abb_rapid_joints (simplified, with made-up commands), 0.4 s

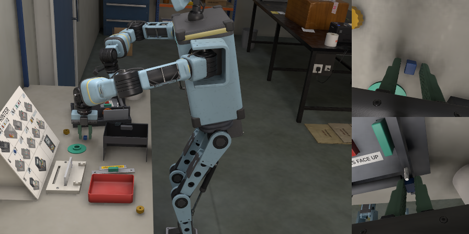R joints 94 34 -96 102 91 -88 56, 398 -154 97, -24 -6 -97, 21 -98 0, 15. L joints 97 28 -111 78 89 -65 -35, 525 183 19, -1 0 -100, -100 -5 1, 32. Torso joints 489. Base. Camera 283 1873 959, -9 -89 -44, -100 6 7
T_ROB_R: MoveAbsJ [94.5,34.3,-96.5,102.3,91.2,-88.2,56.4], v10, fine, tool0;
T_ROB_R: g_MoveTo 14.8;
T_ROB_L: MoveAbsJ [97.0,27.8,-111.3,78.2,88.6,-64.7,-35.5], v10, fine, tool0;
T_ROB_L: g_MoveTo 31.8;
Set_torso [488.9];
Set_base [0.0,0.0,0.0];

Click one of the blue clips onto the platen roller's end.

T_ROB_R: MoveAbsJ [93.6,34.0,-96.8,101.5,90.4,-87.5,55.9], v10, fine, tool0;
T_ROB_R: g_MoveTo 0.0;
T_ROB_L: MoveAbsJ [97.0,27.7,-111.3,77.9,88.7,-64.7,-35.7], v10, fine, tool0;
Set_base [0.0,0.1,0.0];
